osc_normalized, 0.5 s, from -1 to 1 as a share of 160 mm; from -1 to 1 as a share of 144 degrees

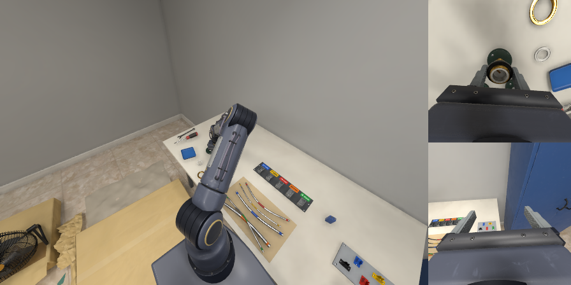R 247 -390 568, 93 -3 -37, 0 -100 9, 110. L 383 551 65, 0 0 -100, -70 71 0, 54. Base. Head 55 45. Camera 18 68 798, 41 58 -71, 82 -58 0

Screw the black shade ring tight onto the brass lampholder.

[0.000, 0.000, 0.000, 0.000, 0.000, 0.000, -1.00, 0.006, 0.002, -0.003, 0.000, 0.002, -0.415, 0.16, 0.000, 0.000, 0.000, 0.000, 0.000]
